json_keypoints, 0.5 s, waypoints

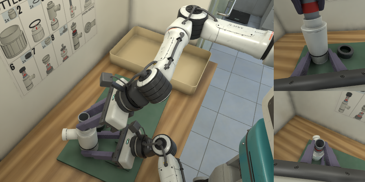R 597 -44 171, 69 3 -72, 4 -100 0, 30. L 592 -44 30, 90 -6 -42, -7 -100 0, 58. Base. Camera 423 278 711, 7 -65 -75, -98 -18 7
{"right": {"points": [514.0, -47.6, 258.2, 595.7, -19.0, 171.2, 597.7, -69.4, 171.2]}, "left": {"points": [483.9, -36.7, 81.1, 589.9, -82.6, 30.4, 595.1, -5.1, 30.5]}, "base": [0.0, 0.0, 0.000]}

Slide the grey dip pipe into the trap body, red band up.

{"right": {"points": [514.3, -47.5, 258.0, 595.4, -9.0, 170.9, 598.2, -79.4, 170.9]}, "left": {"points": [483.9, -36.7, 81.0, 589.3, -92.6, 30.5, 595.8, 4.9, 30.6]}, "base": [-0.1, 0.1, 0.000]}
